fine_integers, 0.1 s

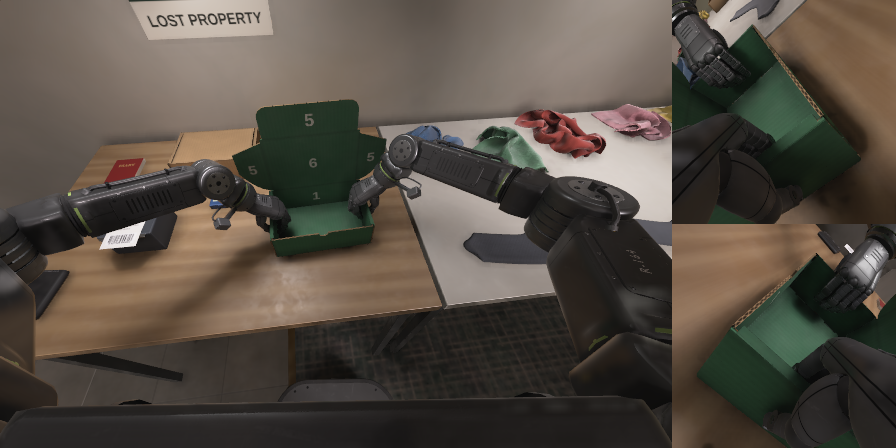R 542 -79 35, 1 -5 -100, -15 99 -5, 4, tips 13 28 103, 17 44 105, 3 46 104, -10 46 102, -23 50 91. L 495 148 35, -1 7 -100, -23 97 8, 6, tips 13 -31 103, 17 -49 103, 3 -51 103, -10 -52 101, -23 -54 91. Base. Head -1 53. Camera 128 -1 554, 60 -1 -80, -2 -100 0
54192,-7919,3504,-2366,31222,-847,401,1330,2848,10347,1740,4433,10492,342,4585,10407,-1020,4561,10175,-2305,5033,9096,49507,14810,3514,3657,-31130,-1180,619,1272,-3131,10265,1719,-4916,10326,311,-5104,10252,-1049,-5183,10110,-2300,-5404,9113,0,0,0,-153,9301

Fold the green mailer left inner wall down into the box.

54144,-7703,3457,-2387,31230,-824,0,1708,5795,8844,1635,2393,9356,364,4231,10227,-978,4236,10035,-2311,5037,9093,49497,14702,3244,3645,-31073,-1526,705,1269,-3133,10170,1711,-5062,10330,315,-5296,10260,-1045,-5330,10109,-2305,-5463,9112,-2,19,1,-162,9302
